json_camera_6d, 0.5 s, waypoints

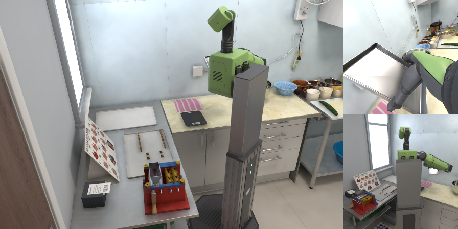R 348 -341 2155, -33 22 92, 88 -28 38, 96, tips 16 -25 117, 22 114 119, 4 112 122, -12 112 119. Base. Camera 1973, -3 -87 -49
{"arm": {"position": [0.348, -0.341, 2.155], "rotation": [-0.342, -0.934, 0.107, 0.880, -0.279, 0.383], "gripper": 0.096, "thumb": [0.016, -0.025, 0.117], "index": [0.022, 0.114, 0.119], "middle": [0.004, 0.112, 0.122], "ring": [-0.012, 0.112, 0.119]}, "base": [0.000, 0.000, 0.000]}

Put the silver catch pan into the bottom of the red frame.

{"arm": {"position": [0.349, -0.341, 2.153], "rotation": [-0.341, -0.934, 0.104, 0.881, -0.278, 0.384], "gripper": 0.096, "thumb": [0.011, -0.016, 0.120], "index": [0.021, 0.093, 0.125], "middle": [0.005, 0.100, 0.124], "ring": [-0.011, 0.102, 0.122]}, "base": [-0.148, 0.000, -0.001]}
